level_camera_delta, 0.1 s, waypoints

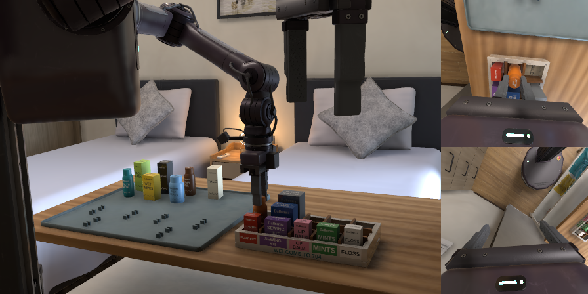R 91 44 471, 0 100 0, -20 0 98, 110. L 80 347 1139, 0 100 0, 45 0 89, 25. Base. Camera 448, -1 19 98, 100 4 0

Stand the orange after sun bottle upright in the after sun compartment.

R500500500500500500500 L499503500500500500511 B500499500
